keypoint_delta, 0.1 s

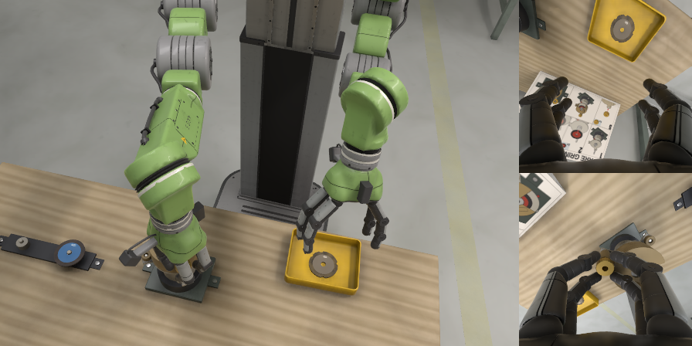R -109 700 353, 0 100 1, -69 -1 72, 12, tips 19 -14 146, 18 14 146, -18 14 147, -18 -14 147. L 161 665 391, -8 93 -37, 97 15 17, 109, tips 19 62 147, 18 -62 147, -18 -62 147, -18 62 147. Base. Camera 859, 3 78 62, 100 -3 0

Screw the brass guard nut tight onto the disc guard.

R500500500514499512488499487t500500500i500500500m500500500r500500500 L500500500504501501495499499t500501500i500500500m500500500r500500500 B500500500
